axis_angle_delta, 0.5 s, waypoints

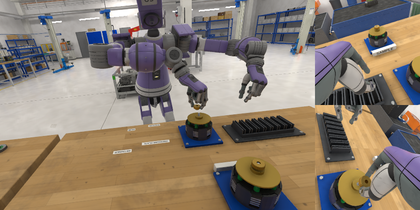R 500 65 151, 0 0 -100, 82 57 0, 14, tips 15 27 124, 15 66 125, 7 46 63, -10 43 56. L 539 261 167, -7 -37 -93, -98 17 0, 11, tips 15 -28 124, 15 -66 126, 6 -43 74, -10 -40 66. Base. Camera 1045 -217 440, -89 18 -41, 24 97 -9

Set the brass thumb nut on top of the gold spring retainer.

right position: 0.2 0.8 -0.8; rotation: 0.36 -0.61 0.70 0.3; gripper: 0.0; thumb: 0.1 1.0 -0.2; index: 0.1 -0.9 -0.2; middle: 0.0 0.0 0.0; ring: 0.0 0.0 0.0
left position: -0.1 0.0 -0.1; gripper: 1.1; thumb: 0.0 0.1 0.0; index: 0.0 0.0 0.0; middle: 0.0 0.0 0.0; ring: 0.0 0.0 0.0
base: 0.0 0.0 0.0
